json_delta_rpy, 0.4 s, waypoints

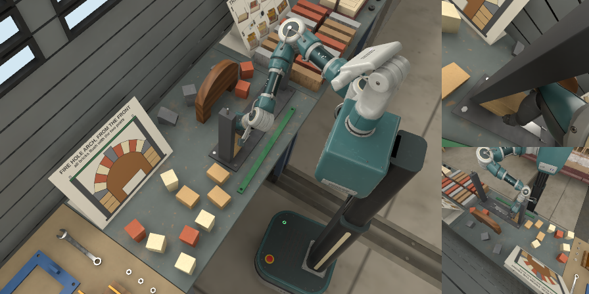R 444 -82 115, -2 -12 -99, 99 -12 0, 71, tips 15 4 125, 24 90 126, 6 90 126, -10 40 65, -22 40 58. Base. Camera 151 671 1369, 22 -46 -86, -90 -43 1

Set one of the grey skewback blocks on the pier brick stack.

{"arm": {"position": {"x": 19.1, "y": -38.3, "z": 102.2}, "rotation": {"roll": 3.5, "pitch": -0.6, "yaw": -4.4}, "thumb": {"thumb_x": 0.1, "thumb_y": 0.1, "thumb_z": 0.0}, "index": {"index_x": 0.0, "index_y": -0.2, "index_z": 0.0}, "ring": {"ring_x": 0.0, "ring_y": -0.1, "ring_z": 0.6}, "little": {"little_x": 0.8, "little_y": -0.6, "little_z": 1.1}}}
